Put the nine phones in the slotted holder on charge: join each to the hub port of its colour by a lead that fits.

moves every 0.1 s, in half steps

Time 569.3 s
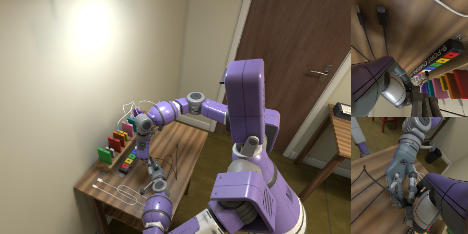C541 R481731429503594533493534406004t518534606i518561608m506545563r490543555e541670472 L484730427454473585475413458018t512471624i519439625m507436625r490459559e502699306

Lt503503500i503495501r501502506
Li502497500m499500500r500501505
Lt501499500i503499500
Li502499500
hold
Lr500500501
hold
L501500498
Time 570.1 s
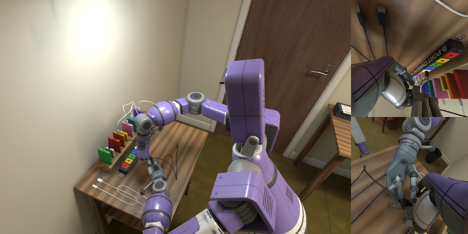C541 R481731429503594533493534406004t518534606i518561608m506545563r490543555e541670473 L484730427454473585475413458022t514471624i523435625m506435625r490460566e502699306

L511504489
L520508476
L528510467499500504500
L530510465496498509500
L527510472492496517500
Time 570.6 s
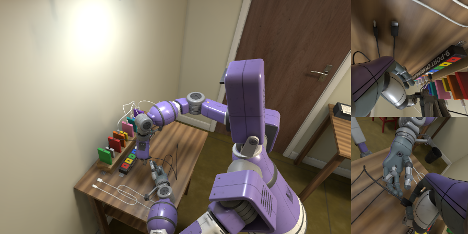C541 R481731429503594533493534406004t518534606i518561608m506545563r490543555e541670473 L490732420454473585479411460022t514471624i523435625m506435625r490460566e506701301

L523508477488494524500
L515504487487494527500
L509500495488494524500
L504498501494496514500
L502498501498498507500
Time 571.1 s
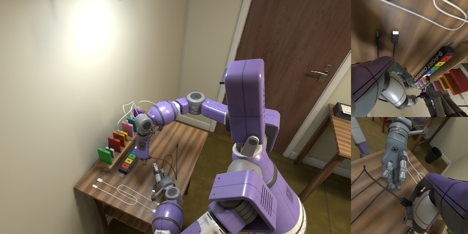C541 R481731429503594533493534406004t518534606i518561608m506545563r490543555e541670473 L493733418456472585497405468022t514471624i523435625m506435625r490460566e506701300

hold
hold
L487498514503502497500t501498500i500501500m500502500
L475494528505504495500t501493499i500504499m500504499r500500498
L470490533t501500500i500501500m500501500r500499500
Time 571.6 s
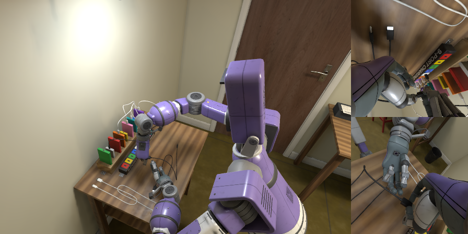C541 R481731429503594533493534406004t518534606i518561608m506545563r490543555e541670472 L490732421457471585495406466015t515468624i523437625m506437625r490460565e505702302

L473490530501502498500m500499500
L478490527r500500501
L480492524t500499500i500502500m500503500
L488496516t500496500i500505500m500505500
L495498505m500505500
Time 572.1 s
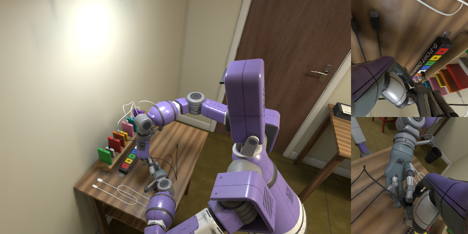C541 R481731429503594533493534406004t518534606i518561608m506545563r490543555e541670472 L486730427457471585494406465014t516468624i523439625m506440625r490460566e502700308

Lt499496500i500505500m500505500
Lt499497500i500505500m500505500
Lt500497500i500505500m500505500
Lt500496500i500506500m500505500
Lt501495499i500503499m500503499
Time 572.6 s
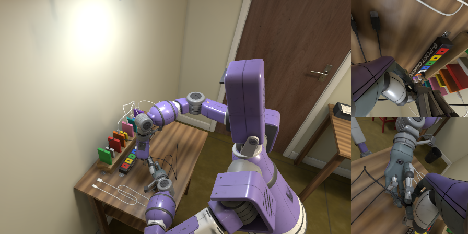C541 R481731429503594533493534406004t518534606i518561608m506545563r490543555e541670472 L486730427457471586494406465005t515465625i524445626m507445626r490460566e501700308

Lt502482493i498509496m499509495r500500498
Lt504469485i496514492m499514491r500500497
Lt504466483i496517492m498516490r500500497
Li496518492m497517490r500500497
Lt504467483r500500497
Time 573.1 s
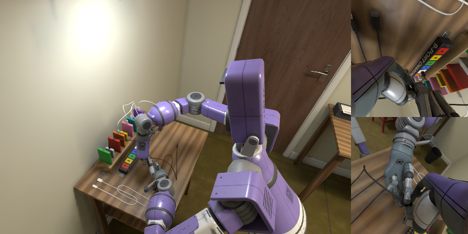C541 R481731429503594533493533406004t518534606i518561608m506545563r490543555e541670472 L486730427457471586494406465001t516463624i528448625m509445625r490460562e501700308

Li494517492r500500497
Li491514493m496518490r500500497
Rt501508496i502490495
Rt500503499i501496498 Lt506467483i494516492r500499497
Rt500499500i500501500
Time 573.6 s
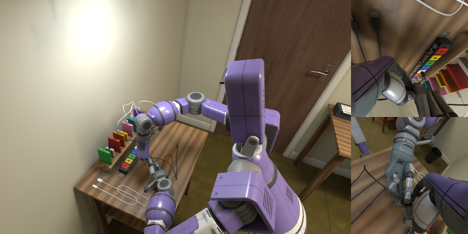C541 R481731429503594534493534406004t518534606i519561608m506545563r490543555e541670473 L485730427457471585494406465002t514463624i518446625m506446625r490459558e501700308

Rt499499500
Rt499498501i499502500 Li503519491m499515491r500499499
Rt500497500i500503499
Rt500494501i499506500m500500502r500499502 Lt503467483r500499499
Rt500494501m500499506r500499505
